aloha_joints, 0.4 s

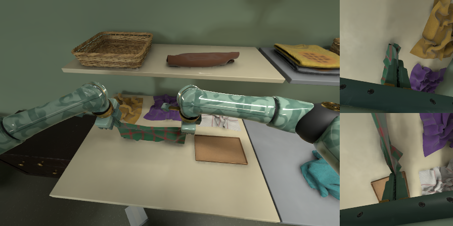R joints 83 17 -91 97 93 -101 21, 489 -26 956, 27 1 -96, 96 2 27, 2. L joints 57 54 -60 111 89 -102 -7, 486 274 951, 28 -1 -96, 96 1 28, 2. Torso joints 368. Base. Head 6 46. Camera 136 8 1406, 69 7 -72, 10 -100 0
[1.001, 0.945, -1.045, 1.945, 1.550, -1.787, -0.127, 0.02, 1.446, 0.297, -1.591, 1.685, 1.622, -1.758, 0.375, 0.02, 0.368, 0.000, 0.000, 0.000, 0.098, 0.800]

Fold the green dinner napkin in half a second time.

[0.920, 1.003, -1.059, 2.056, 1.454, -1.728, -0.082, 0.00, 1.413, 0.319, -1.639, 1.804, 1.547, -1.761, 0.491, 0.05, 0.368, 0.000, 0.000, 0.000, 0.098, 0.801]
